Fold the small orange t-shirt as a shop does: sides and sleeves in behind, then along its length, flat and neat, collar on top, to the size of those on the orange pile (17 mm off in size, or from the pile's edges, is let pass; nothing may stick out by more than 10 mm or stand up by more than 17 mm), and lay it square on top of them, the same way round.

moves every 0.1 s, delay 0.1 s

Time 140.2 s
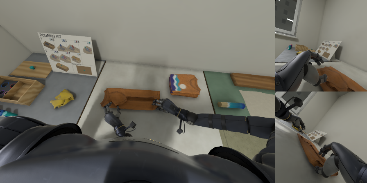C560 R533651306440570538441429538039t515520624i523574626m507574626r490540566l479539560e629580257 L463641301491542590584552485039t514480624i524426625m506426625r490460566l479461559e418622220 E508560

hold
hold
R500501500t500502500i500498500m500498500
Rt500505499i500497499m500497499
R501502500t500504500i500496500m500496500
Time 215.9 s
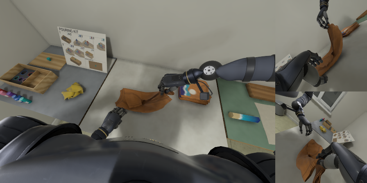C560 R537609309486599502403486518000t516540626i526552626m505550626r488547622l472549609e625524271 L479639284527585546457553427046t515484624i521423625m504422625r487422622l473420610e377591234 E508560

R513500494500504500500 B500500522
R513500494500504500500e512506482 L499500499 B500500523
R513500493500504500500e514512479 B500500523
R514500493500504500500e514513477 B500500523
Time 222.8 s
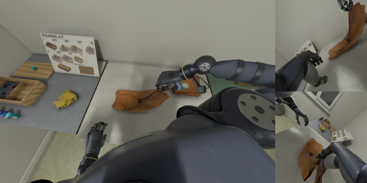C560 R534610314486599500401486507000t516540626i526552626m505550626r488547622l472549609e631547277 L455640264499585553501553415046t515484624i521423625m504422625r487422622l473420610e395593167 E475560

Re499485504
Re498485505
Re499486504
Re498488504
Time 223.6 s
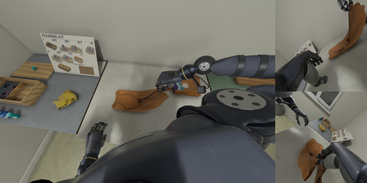C560 R534610314486599500401486507000t516540626i526552626m505550626r488547622l472549609e629535281 L455640264499585553501553415046t515484624i521423625m504422625r487422622l473420610e395593167 E475560

Re496486505
Re496486505
Re495485506
Re495484506
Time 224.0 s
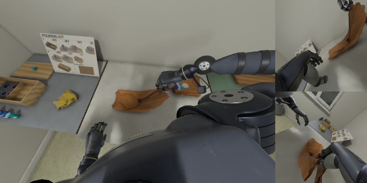C560 R534609314486599500401486507000t516540626i526552626m505550626r488547622l472549609e627529284 L455640264499585553501553415046t515484624i521423625m504422625r487422622l473420610e395593167 E475560

Re494487506
R498500501
R496500502
R494500504500500499500
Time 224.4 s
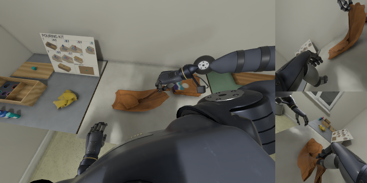C560 R533609315486599501401486507000t516540626i526552626m505550626r488547622l472549609e626525286 L455640264499585553501553415046t515484624i521423625m504422625r487422622l473420610e395593167 E475560

R490500505500500498500
R486500507500500497500
R483499508500499496500
R481499507500499496500
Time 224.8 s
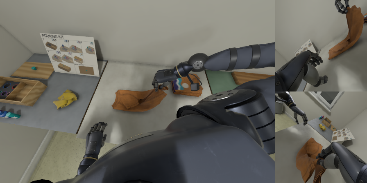C560 R528610317490599500401490506000t516540626i526552626m505550626r488547622l472549609e625529291 L455640264499585553501553415046t515484624i521423625m504422625r487422622l473420610e395593167 E475560

R479500506500500495500
R479500505500501495500
R478500503500500495500e485573519
R479500501501498495500e474592513
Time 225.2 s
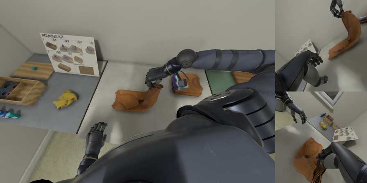C560 R519610319497600500400497506000t516541626i526552626m505550626r488547622l472549609e622550300 L455640264499585553501553415046t515484624i521423625m504422625r487422622l473420610e395593167 E475560

R486501501500500495500e465597502
R491502501500502495500e457587495
R488503501500501495500e446575498
R482505500499500493500e435563504
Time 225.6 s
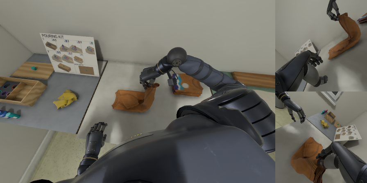C560 R513610320504600500400504507000t516541626i526552626m505550626r488547622l472549609e608590302 L455640264499585553501553415046t515484624i521423625m504422625r487422622l473420610e395593167 E475560

R477506500499499491500e433546508
R475506500500499492500e440530509
R476506500500499493500e451519507
R478508499500499494500e461512506
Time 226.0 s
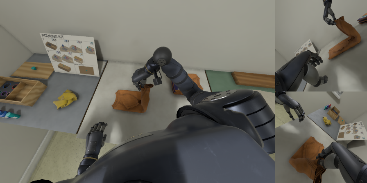C560 R504613320515599498401515507000t516541626i526552626m505550626r488547622l472549609e581611304 L455640264499585553501553415046t515484624i521423625m504422625r487422622l473420610e396592167 E475560

R478510499500499494500e468508504
R478512500500500494500e472506503
R478513501500500494500e475504503
R479515501500500494500e477503502
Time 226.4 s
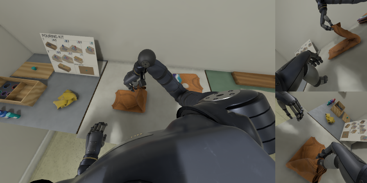C560 R495618320524597498403524507000t516541626i526552626m505550626r488547622l472549609e566615306 L455640264499585553501553415046t515484624i521423625m504422625r487422622l473420610e395593167 E475560

R484512500500500495500e482502501
R492506499
hold
R501499500
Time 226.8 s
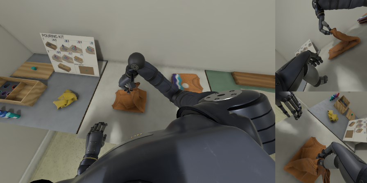C560 R489622320530595498405530507000t516541626i526552626m505550626r488547622l472549609e558616306 L455640264499585553501553415046t515484624i521423625m504422625r487422622l473420610e395593167 E475560

hold
hold
hold
hold
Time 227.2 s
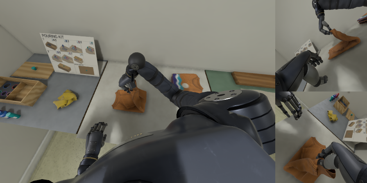C560 R489622320530595498405530507000t516541626i526552626m505550626r488547622l472549609e558616306 L455640264499585553501553415046t515484624i521423625m504422625r487422622l473420610e395593167 E475560

hold
hold
hold
hold
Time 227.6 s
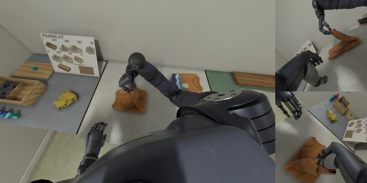C560 R489622320530595498405530507000t516541626i526552626m505550626r488547622l472549609e558616306 L455640264499585553501553415046t515484624i521423625m504422625r487422622l473420610e395593167 E475560

hold
hold
hold
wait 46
R497502500501500499500
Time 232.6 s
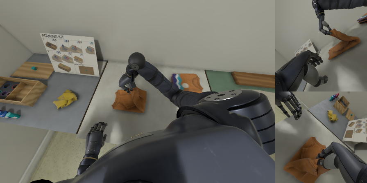C560 R490622320530595498405530507000t516541626i526552626m505550626r488547622l472549609e558616306 L455640264499585553501553415046t515484624i521423625m504422625r487422622l473420610e395593167 E475560

R493504500502500497500
R488507500502500496500e486501501
R485509500503500495500e482502500
R484510500504500494500e481501500
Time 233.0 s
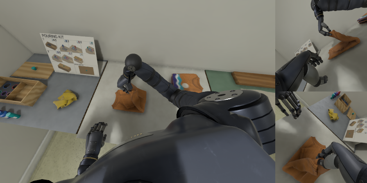C560 R487623320533594500406533507000t516541626i526552626m505550626r487547622l472549609e555616307 L455640264499585553501553415046t515484624i521423625m504422625r487422622l473420610e395593167 E475560

R484511500504500494500e481499500
R485511500503500494500e482499500
R485512500503501493500e482499499
R485513500504501493500e481499499
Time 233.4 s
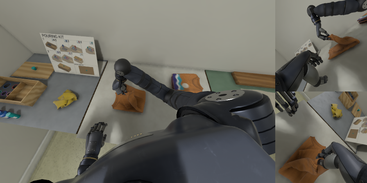C560 R480628321542591505410542509000t516541626i526552626m505550626r487547622l472549609e547616307 L455640264499585553501553415046t515484624i521423625m504422625r487422622l473420610e395593167 E475560

R485513500504501493500e482499499
R486514500503501493500e482499498
R486514500503501493500e482498497
R489511500503500494500e485499497
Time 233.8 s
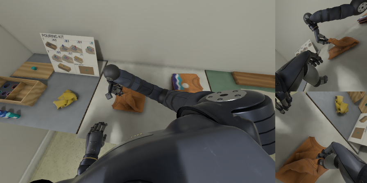C560 R474634321552585508415551513000t516541626i526552626m505550626r487547622l472549609e538616306 L455640264499585553501553415046t515484624i521423625m504422625r487422622l473420610e395593167 E475560

R493508500502500496500
R497504500501500498500
R499501500
hold
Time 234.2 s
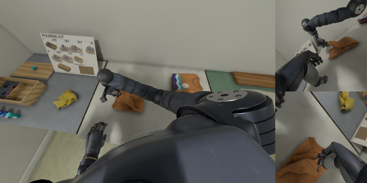C560 R471637321558581511419557515000t516541626i526552626m505550626r487547622l472549609e534615305 L455640264499585553501553415046t515484624i521423625m504422625r487422622l473420610e395593167 E475560

hold
hold
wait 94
R500500502
R501500504499500500500
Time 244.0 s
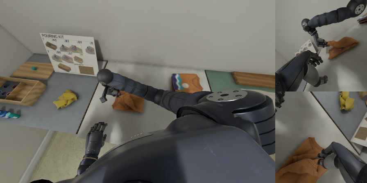C560 R471638321558581511419556515000t516541626i526552626m505550626r488547622l472549609e534615305 L455640264499585553501553415046t515484624i521423625m504422625r487422622l473420610e395593167 E475560

R502500507
R503501509499500500500e504495508
R503502510498500500500e506494510
R502502509e505495509
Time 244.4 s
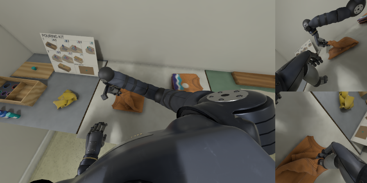C560 R472638325558581509419557514000t516541626i526552626m505550626r487547622l472549609e535614308 L455640264499585553501553415046t515484624i521423625m504422625r487422622l473420610e395593167 E475560

R501503506498501500500e503496506
R500504504498500500500e503497505
R499507502498500500500e501498503
R498509501498500499500e499499501
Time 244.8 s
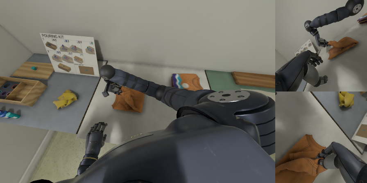C560 R472640327559581506419558513000t516541626i526552626m505550626r487547622l472549609e536612310 L455640264499585553501553415046t515484624i521423625m504422625r487422622l473420610e395593167 E475560

R497508501498500498500
R496508501498501498500
R495507500499501498500
R495506498499500497500
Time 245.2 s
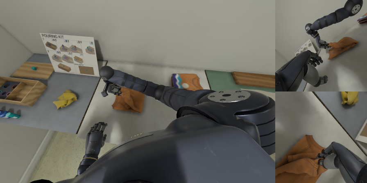C560 R470644327561579504421560512000t516541626i526552626m505550626r488547622l472549609e535612310 L455640264499585553501553415046t515484624i521423625m504422625r487422622l473420610e395593167 E475560

R495506497499500496500
R494506496499500496500
R494505495499500497500
R495503494499500498500
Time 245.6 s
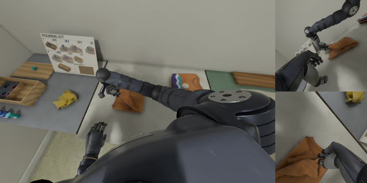C560 R468646325565576503425565511000t516541626i526552626m505550626r487547622l472549609e530611310 L455640264499585553501553415046t515484624i521423625m504422625r487422622l473420610e395593167 E475560

R495503495499500498500
R495502495499500498500
R496502495
R497501496499500499500
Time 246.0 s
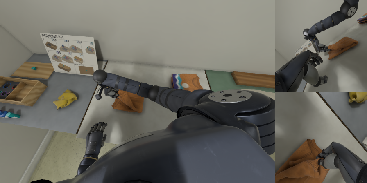C560 R466647323568574501427567510000t516541626i526552626m505550626r488547622l472549609e526611308 L455640264499585553501553415046t515484624i521423625m504422625r487422622l473420610e395593167 E475560

R498501496e495502495
R498500498
R499500499
hold
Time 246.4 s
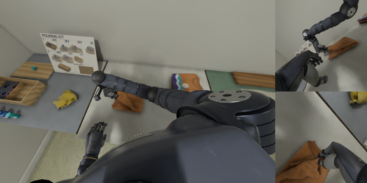C560 R465647322568573501427568509000t516541626i526552626m505550626r487547622l472549609e525611307 L455640264499585553501553415046t515484624i521423625m504422625r487422622l473420610e395593167 E475560

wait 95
R501499500i494486494m500493496
R502498499t501519493i495489496m500496497r500502500l500502500
R503498499t500502498i497499499m499505499r500508500l499510501
R503498500t500499499i498500499m500503500l500506500
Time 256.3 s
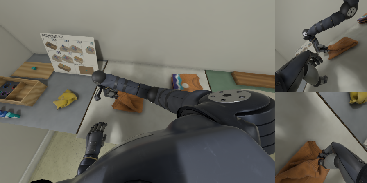C560 R465647321568573501427568509000t515541625i523553627m504550626r488548622l472550609e525611307 L455640264499585553501553415046t515484624i521423625m504422625r487422622l473420610e395593167 E475560

R502498500t500490499i499510499m500512500r500510500l499512500
R502498500t501490499i498510498m500511500r500508499l500509500
R500498500t501491499i499514498m500508500r500508500l501508500
Rt500499500i500504500m499500500r500503500l501501499
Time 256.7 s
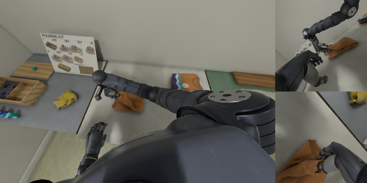C560 R466646321568573501427568509014t515532624i521559625m504562625r488559621l472563610e526612307 L455640264499585553501553415046t515484624i521423625m504422625r487422622l473420610e395593167 E475560

R497499500500500501500t500499500i501502501m500501500r500504500l501502499
R495499500i501500501r500503500l500503500
R493499500499500502500l500503500
R492499501499500503500t500498500i500502500m500502500r500502500l500502500
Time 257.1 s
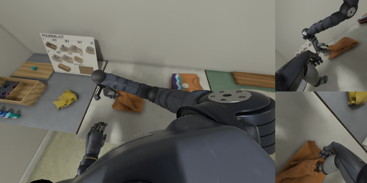C560 R465646321567574501426567509018t515530624i521564626m504563625r487564621l473566609e525611307 L455640264499585553501553415046t515484624i521423625m504422625r487422622l473420610e395593167 E475560

R492499501499500503500
R492498501499500503500t500498500m500502500r500502500l500502500
R490497502500500503500i500501500
R490496502500500504500i500502500m500502500r500502500l500502500
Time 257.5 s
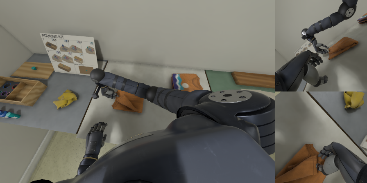C560 R461645322564577499423564508022t515528624i521565625m504565625r487566621l473568609e524611307 L455640264499585553501553415046t515484624i521423625m504422625r487422622l473420610e395593167 E475560

R491494502499500504500t500499500
R493493504499500504500t500498500i500502500m500502500r500502500l500502500e499495506
R495491506499500504500
R498488509499501504500t500497500i500502500m500502500r500502500l500502500
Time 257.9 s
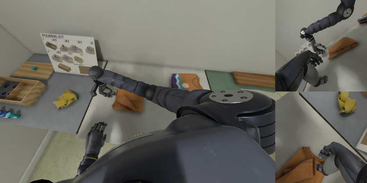C560 R457643323559581499420559507025t515527624i521567625m504567625r487568622l472570609e522609308 L455640264499585553501553415046t515484624i521423625m504422625r487422622l473420610e395593167 E475560

R499485513499501505500e504493511
R500483515498502505500t500497500i500502500m500502500r500502500l500503500e506490514
R502482517499503505500i500502500m500502500r500502500l500502500
R504481517500503505500t501498500i500503500m500503500r500503500l500503500
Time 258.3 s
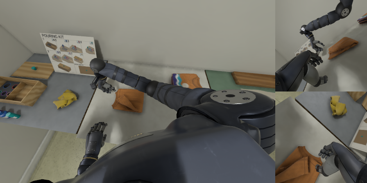C560 R456636329553585495416553508030t514524624i521569625m504569625r487570622l472572609e523606313 L455640264499585553501553415046t515484624i521423625m504422625r487422622l473420610e395593167 E475560

R507481517500504506500
R511481518501506506500t500497500i500502500m500503500r500503500l500503500e510501504
R513481518501507506500t500498500e509504500
R515482517501508506500t500497500i500502500m500502500r500502500l500502500e509505499
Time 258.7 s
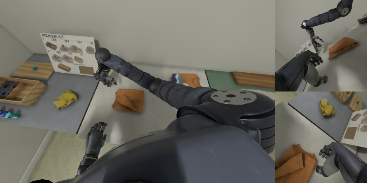C560 R459627337545589493412545515035t515522624i521572625m504573625r487573622l472575609e527604316 L455640264499585553501553415046t515484624i521423625m504422625r487422622l473420610e395593167 E475560

R516484517502508506500e510505498
R516487516502508506500t500497500i500503500m500502500r500502500l500502500e510505497
R516489515502507506500e510505497
R517491515502507505500t500497500i500503500m500503500r500503500l500503500e510506497
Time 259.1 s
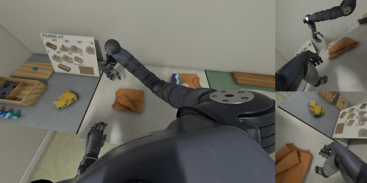C560 R466621344534593490411536527040t515519624i521575626m504575625r487575622l472577609e531607315 L455640264499585553501553415046t515484624i521423625m504422625r487422622l473420610e395593167 E475560

R518492514502507505500m500502500r500502500e510506497
R518493512502507505500m500502500r500502500l500502500e511506496
R516495510502507504500e510506496
R513497508501505503500t500499500i500501500e508505497
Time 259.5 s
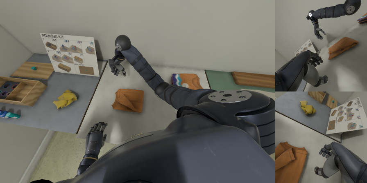C560 R474618350525596489412527539045t515517624i521577626m504577625r487578622l472580609e537610313 L455640264499585553501553415046t515484624i521423625m504422625r487422622l473420610e395593167 E475560

R509498506501503502500e505503497
R505499504501502501500
R502500501
hold
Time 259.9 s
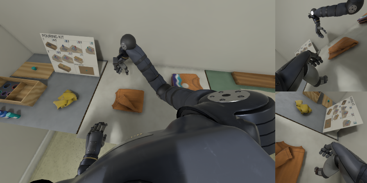C560 R476617352522597490413524542046t515516624i521578626m504578625r487578622l472580609e539611312 L455640264499585553501553415046t515484624i521423625m504422625r487422622l473420610e395593167 E475560

R501500500500500500500
hold
R500500500
L501499502500501500500
L501498505499502500500
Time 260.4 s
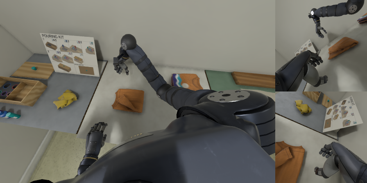C560 R477617352522597490413524542046t515516624i521578626m504578625r487578622l472580609e539611312 L455640264499585553501553415046t515484624i521423625m504422625r487422622l473420610e395593167 E475560

L502496510499503501500
L504494514498504502500t500499500
L506492519497506502500i500501500m500501500
L507491523496508502500i500499500m500499500r500501500l500501500
